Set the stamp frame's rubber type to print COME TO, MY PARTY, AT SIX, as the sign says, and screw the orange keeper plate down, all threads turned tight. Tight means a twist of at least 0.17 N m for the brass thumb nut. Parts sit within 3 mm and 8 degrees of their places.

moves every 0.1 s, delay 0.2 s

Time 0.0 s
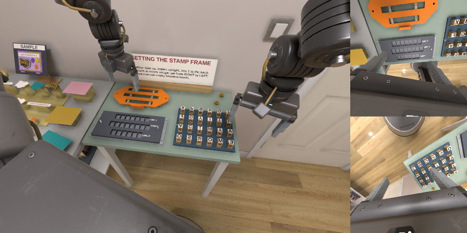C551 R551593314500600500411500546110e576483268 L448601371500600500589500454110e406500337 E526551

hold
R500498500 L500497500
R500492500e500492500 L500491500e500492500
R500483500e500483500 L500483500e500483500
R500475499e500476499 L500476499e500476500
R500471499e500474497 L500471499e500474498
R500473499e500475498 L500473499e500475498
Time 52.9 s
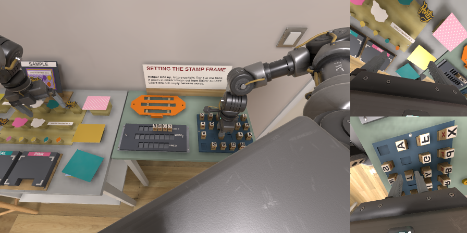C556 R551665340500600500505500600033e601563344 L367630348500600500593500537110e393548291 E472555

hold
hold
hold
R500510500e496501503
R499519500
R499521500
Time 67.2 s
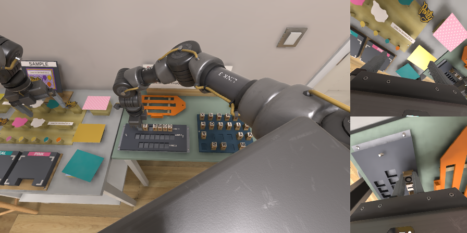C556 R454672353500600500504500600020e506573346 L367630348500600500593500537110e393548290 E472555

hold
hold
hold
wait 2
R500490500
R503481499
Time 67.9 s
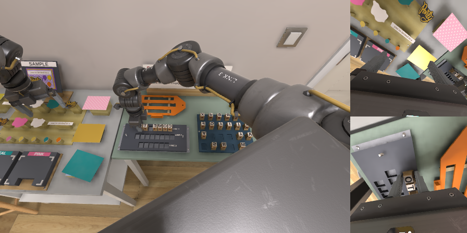C556 R454673353500600500504500600033e506573345 L367630348500600500593500537110e393548291 E472555

R517474496
R536476492
R554484490
R565494487
R570501486e562498517
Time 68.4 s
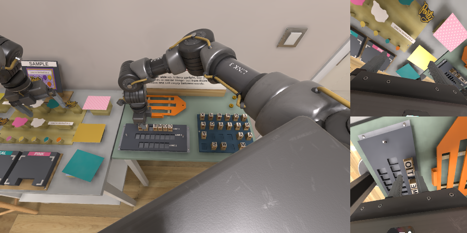C556 R463663351500600500504500600033e515568351 L368630348500600500593500537110e393548291 E472555

R570502485e563497513
R569502485
R570502485
R570502485
R569502485
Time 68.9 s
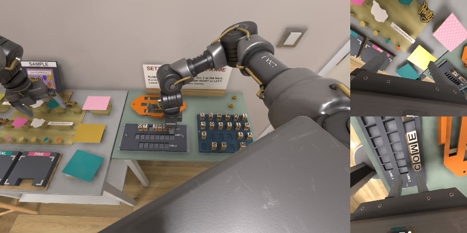C556 R500663342500600500504500600033e551566358 L367630348500600500593500537110e393548291 E472555

R570502485
R569502485
R568501485
R568502485e570494473
R568502485e570490467
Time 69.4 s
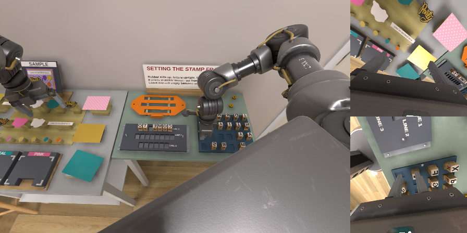C556 R531664335500600500504500600033e578566354 L367630348500600500593500537110e393548290 E472555

R568502486
R566501486
R559501487
R544500490
R528500494
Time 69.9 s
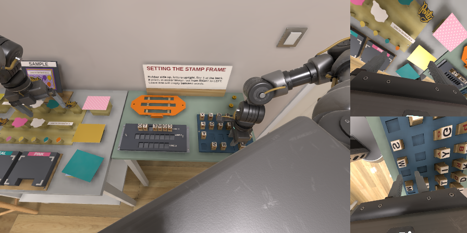C556 R564665327500600500504500600033e612562336 L367630348500600500593500537110e393548290 E472555

R514500498
R507501499
hold
hold
hold
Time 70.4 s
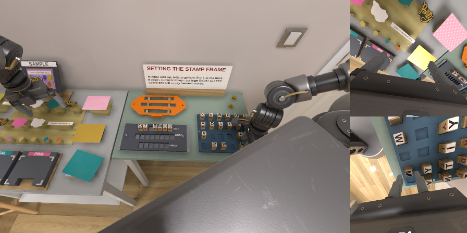C556 R575665325500600500504500600033e625558323 L367630348500600500593500537110e393548290 E472555

hold
hold
R499509500
R499519500
R499521500
R500516500
